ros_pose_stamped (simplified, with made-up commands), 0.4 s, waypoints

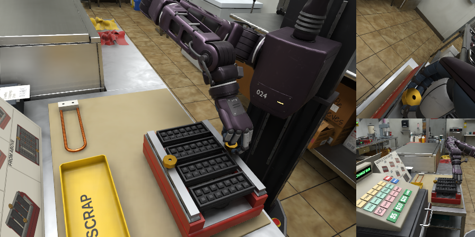R 384 35 114, 0 -1 -100, 21 98 0, 23, tips 13 21 104, 20 56 105, 5 57 106, -8 35 49, -18 34 45. Base. Camera 797 207 484, -62 -51 -60, -70 71 11
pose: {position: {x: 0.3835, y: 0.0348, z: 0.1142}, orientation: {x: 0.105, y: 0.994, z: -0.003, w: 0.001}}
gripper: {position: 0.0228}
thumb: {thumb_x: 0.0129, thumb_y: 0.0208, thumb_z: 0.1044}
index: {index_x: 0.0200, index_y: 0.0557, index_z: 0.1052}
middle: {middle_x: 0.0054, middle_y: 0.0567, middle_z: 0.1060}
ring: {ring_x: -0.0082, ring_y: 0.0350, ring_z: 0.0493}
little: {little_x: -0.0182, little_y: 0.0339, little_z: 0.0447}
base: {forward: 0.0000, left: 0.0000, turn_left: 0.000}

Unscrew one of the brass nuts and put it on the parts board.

pose: {position: {x: 0.3848, y: 0.0338, z: 0.1147}, orientation: {x: -0.197, y: 0.980, z: -0.001, w: 0.000}}
gripper: {position: 0.0075}
thumb: {thumb_x: 0.0128, thumb_y: 0.0228, thumb_z: 0.1036}
index: {index_x: 0.0200, index_y: 0.0552, index_z: 0.1047}
middle: {middle_x: 0.0057, middle_y: 0.0560, middle_z: 0.1052}
ring: {ring_x: -0.0082, ring_y: 0.0351, ring_z: 0.0484}
little: {little_x: -0.0180, little_y: 0.0339, little_z: 0.0448}
base: {forward: 0.0001, left: 0.0000, turn_left: 0.000}
